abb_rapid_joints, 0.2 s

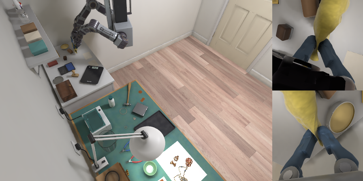R joints 140 -9 5 101 1 -10 -88, 503 -158 146, 48 0 -88, 87 15 47, 2. L joints 129 -15 41 83 30 -11 -69, 486 -48 147, 50 -17 -85, -87 -15 -48, 2. Torso joints 487. Base. Camera 214 1382 1182, -15 -57 -81, -97 26 -1
T_ROB_R: MoveAbsJ [140.1,-9.5,5.3,100.7,1.4,-10.5,-88.2], vmax, fine, tool0;
T_ROB_R: g_MoveTo 1.5;
T_ROB_L: MoveAbsJ [128.6,-15.3,41.2,82.9,30.2,-11.4,-68.5], vmax, fine, tool0;
T_ROB_L: g_MoveTo 2.0;
Set_torso [486.8];
Set_base [0.0,0.0,0.0];

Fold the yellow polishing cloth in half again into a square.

T_ROB_R: g_MoveTo 1.1;
T_ROB_L: g_MoveTo 5.6;
